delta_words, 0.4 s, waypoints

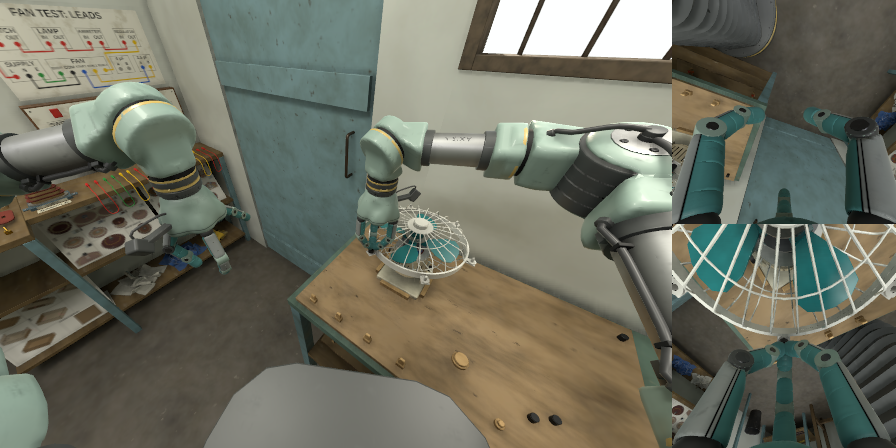R 89 383 383, 0 100 0, -13 0 -99, 0, tips 0 -6 147, 7 4 147, -4 4 146. L -229 323 286, 0 100 0, -97 0 -26, 102, tips 0 34 146, 29 -17 146, -95 -55 130. Base. Camera 593, 0 64 77, 100 0 0

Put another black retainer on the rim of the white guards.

R left 1 up 2 near 1 tipaway 0 open 27t500522486i474485479m525484479 L left 1 near 1 tipaway 0 open 1t500500500i499500500m500500500 B500500500
